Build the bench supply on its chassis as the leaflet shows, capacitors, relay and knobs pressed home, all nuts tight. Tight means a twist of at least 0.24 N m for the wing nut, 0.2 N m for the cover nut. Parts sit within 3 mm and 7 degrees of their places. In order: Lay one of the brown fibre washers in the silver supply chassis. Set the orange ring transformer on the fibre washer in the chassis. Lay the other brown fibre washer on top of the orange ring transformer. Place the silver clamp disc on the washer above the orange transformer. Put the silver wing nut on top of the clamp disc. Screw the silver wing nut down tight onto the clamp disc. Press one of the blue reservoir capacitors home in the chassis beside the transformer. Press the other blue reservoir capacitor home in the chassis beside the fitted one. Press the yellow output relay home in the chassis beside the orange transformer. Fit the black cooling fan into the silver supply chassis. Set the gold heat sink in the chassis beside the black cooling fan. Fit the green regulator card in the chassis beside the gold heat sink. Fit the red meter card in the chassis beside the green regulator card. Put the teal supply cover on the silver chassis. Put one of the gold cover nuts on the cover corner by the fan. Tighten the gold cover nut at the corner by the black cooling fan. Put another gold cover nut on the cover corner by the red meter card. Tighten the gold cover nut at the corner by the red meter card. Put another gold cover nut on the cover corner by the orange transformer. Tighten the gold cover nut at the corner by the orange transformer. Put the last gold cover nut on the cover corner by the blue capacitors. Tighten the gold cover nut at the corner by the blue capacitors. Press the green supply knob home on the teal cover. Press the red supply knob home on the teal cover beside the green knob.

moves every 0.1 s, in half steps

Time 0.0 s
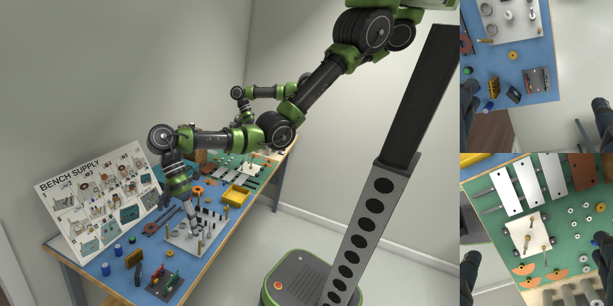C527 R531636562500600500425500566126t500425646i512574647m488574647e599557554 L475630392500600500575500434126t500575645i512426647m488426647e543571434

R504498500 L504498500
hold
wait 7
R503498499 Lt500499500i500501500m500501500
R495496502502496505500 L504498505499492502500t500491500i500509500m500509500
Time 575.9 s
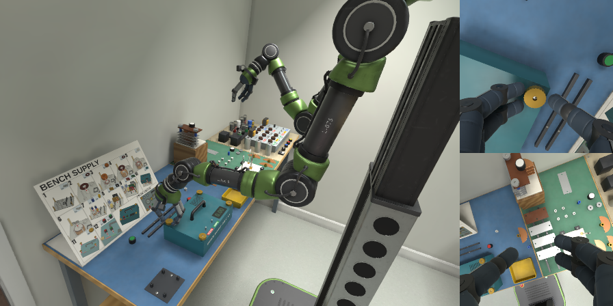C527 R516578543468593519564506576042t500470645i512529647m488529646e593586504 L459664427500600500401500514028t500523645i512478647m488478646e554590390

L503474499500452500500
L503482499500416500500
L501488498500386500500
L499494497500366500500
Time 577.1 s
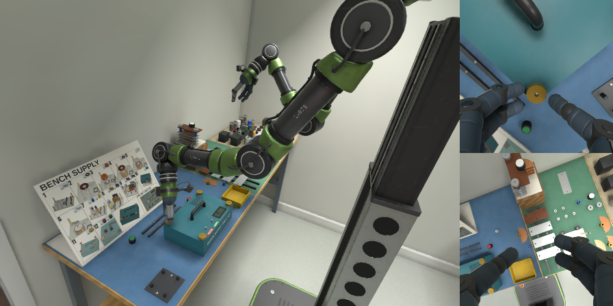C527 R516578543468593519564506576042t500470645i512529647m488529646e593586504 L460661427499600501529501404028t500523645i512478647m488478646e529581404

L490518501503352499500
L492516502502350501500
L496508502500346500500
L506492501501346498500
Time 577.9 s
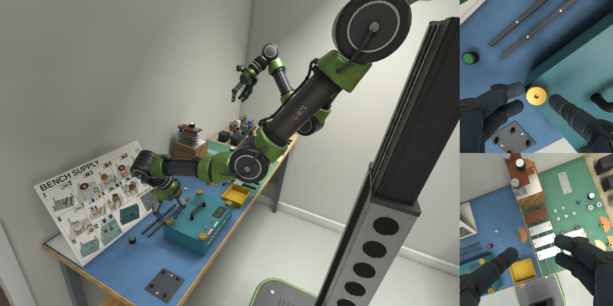C527 R516578543468593519564506576042t500470645i512529647m488529646e593586504 L460661427499600499588501548028t500523645i512478647m488478646e523579397

L505494498502350497500
L504496500503350499500
L503496499503350499500
L503498499502350501500
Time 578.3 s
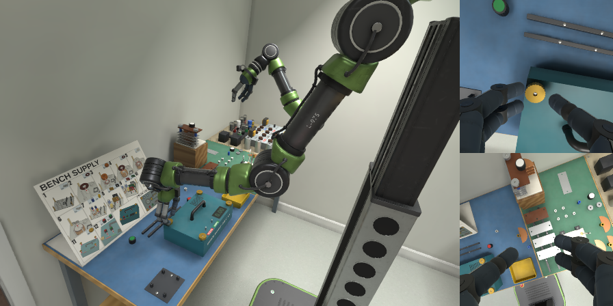C527 R516578543468593519564506576042t500470645i512529647m488529646e593586504 L460661427500600499524501597028t500523645i512478647m488478646e536585392

L501498498502350501500
L502498501502350501500
L500498500501354503500
L500496500501372503500
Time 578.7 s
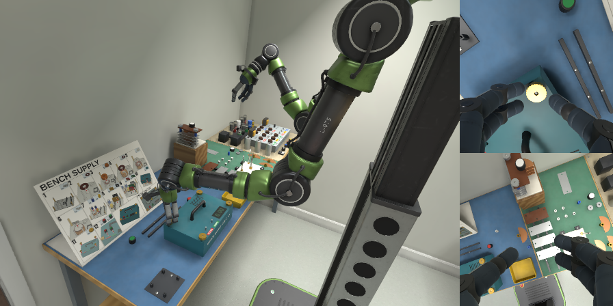C527 R516578543468593519564506576042t500470645i512529647m488529646e593586504 L460661427501600499445502584028t500523645i512478647m488478646e549589389

L500498500501398503500
L499506502502434504500
L502518501501464503500
L500522500
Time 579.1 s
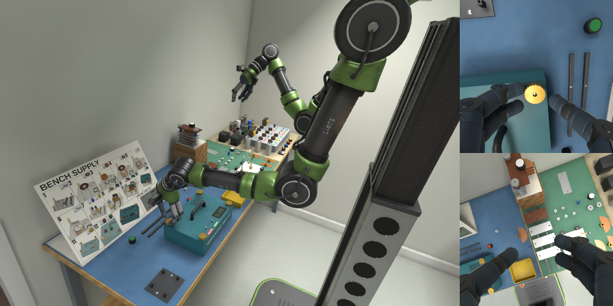C527 R516578543468593519564506576042t500470645i512529647m488529646e593586504 L459662427500600500418500558028t500523645i512478647m488478646e554590389

L503520499
L501512498
L503506499
hold
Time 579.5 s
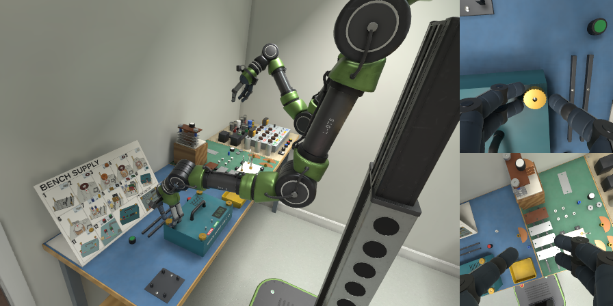C527 R516578543468593519564506576042t500470645i512529647m488529646e593586504 L459665427500600500418500557028t500523645i512478647m488478646e554590389

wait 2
Lt500496500i500505500m500505500
hold
Lt500496500i500505500
Lt500496500i500506500m500505500
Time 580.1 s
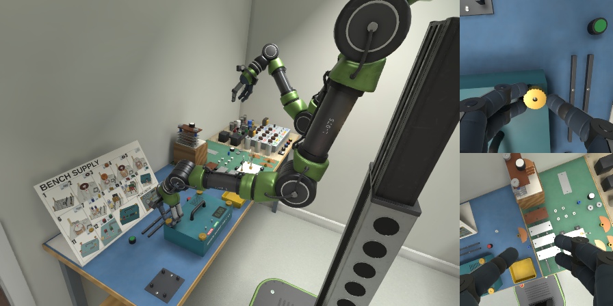C527 R516578543468593519564506576042t500470645i512529647m488529646e593586504 L459665427500600500418500557020t500520645i512482647m488482647e554590389

Lt500496500i500506500m500505500
Lt500499499i500502499m500501499
Lt500495498i500504498m500503498
Lt500491496i500507496m500506497
Lt500490496i500508497m500508497
hold
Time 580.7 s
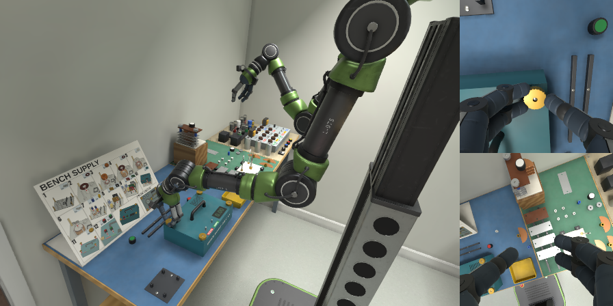C527 R516578543468593519564506576042t500470645i512529647m488529646e593586504 L459665427500600500418500557016t500517644i512484646m488484646e554590389

Lm500507498
Li500508497
L500498500500510500500
L500498500500530500500
L502498501500560500500
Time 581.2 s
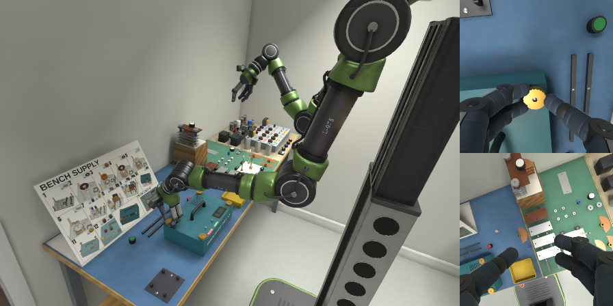C527 R516578543468593519564506576042t500470645i512529647m488529646e593586504 L459665427500600500421500561016t500517644i512484646m488484646e553590389

L502498501500594500500
L502498501500618500500
L503498502502634501500
L503496502503638499500
